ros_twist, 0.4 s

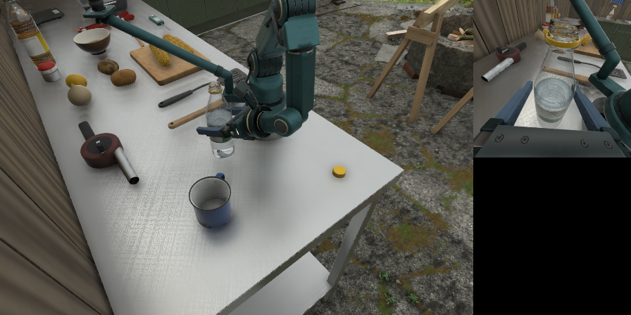R 118 -118 100, -46 -78 -42, -86 50 0, 80. Camera 670 66 565, -67 -16 -72, -17 98 -7

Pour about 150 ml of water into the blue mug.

twist: {linear: {x: -0.001, y: -0.001, z: 0.000}, angular: {x: 0.00, y: 0.00, z: 0.00}}
gripper: {position: 0.057}
